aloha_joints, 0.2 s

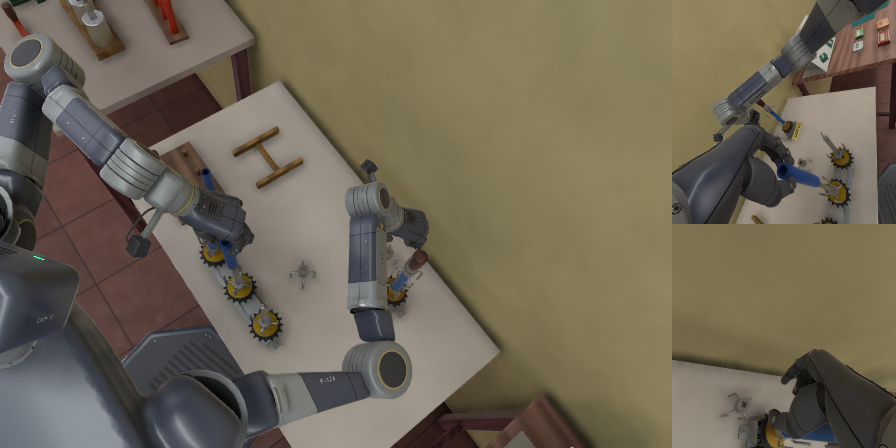R joints 31 66 -77 70 26 -91 76, 619 -256 935, -6 -6 -100, 72 -69 0, 24, tips 15 20 124, 15 74 125, 6 44 74, -10 40 66, -21 40 59. L joints 30 92 -71 125 81 -73 36, 320 -19 1105, 0 -1 -100, -48 88 -1, 13, tips 15 -31 124, 25 -59 125, 7 -61 125, -11 -43 56, -22 -42 51. Torso joints 620. Base. Camera 148 -294 1946, 36 16 -92, 60 -79 10
[0.530, 1.600, -1.243, 2.189, 1.414, -1.276, 0.632, 0.14, 0.015, -0.031, 0.124, 0.025, -0.059, 0.125, 0.007, -0.061, 0.125, -0.011, -0.043, 0.056, -0.022, -0.042, 0.051, 0.534, 1.159, -1.338, 1.227, 0.455, -1.582, 1.335, 0.25, 0.015, 0.020, 0.124, 0.015, 0.074, 0.125, 0.006, 0.044, 0.074, -0.010, 0.040, 0.066, -0.021, 0.040, 0.059, 0.620, 0.000, 0.000, 0.000]

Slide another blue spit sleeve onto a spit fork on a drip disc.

[0.534, 1.569, -1.288, 2.201, 1.364, -1.257, 0.636, 0.00, 0.017, -0.047, 0.119, 0.022, -0.048, 0.121, 0.006, -0.055, 0.122, -0.011, -0.043, 0.056, -0.022, -0.042, 0.051, 0.533, 1.159, -1.338, 1.226, 0.455, -1.581, 1.335, 0.25, 0.014, 0.019, 0.124, 0.015, 0.074, 0.125, 0.006, 0.044, 0.074, -0.010, 0.040, 0.065, -0.021, 0.040, 0.059, 0.620, 0.000, 0.000, 0.000]
